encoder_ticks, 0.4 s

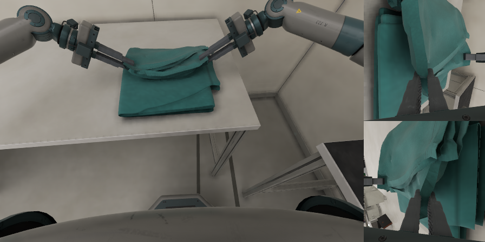R joints 83 47 -84 92 -49 58 41, 642 -111 106, -4 81 -59, -20 -58 -79, 13. L joints 77 55 -76 99 125 -57 47, 621 162 108, 4 -81 -59, 27 -56 79, 12. Torso joints 582. Base. Head -3 57. Camera 126 -3 493, 54 -3 -84, -5 -100 0
2991,2584,1089,3091,1485,2707,2516,13,2923,2677,1178,3173,3474,1396,2588,12,582,0,0,2048,2016,2699

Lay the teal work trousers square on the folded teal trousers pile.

2975,2648,1092,3210,1497,2649,2576,6,2913,2747,1168,3281,3499,1455,2633,7,582,0,0,2048,2014,2699
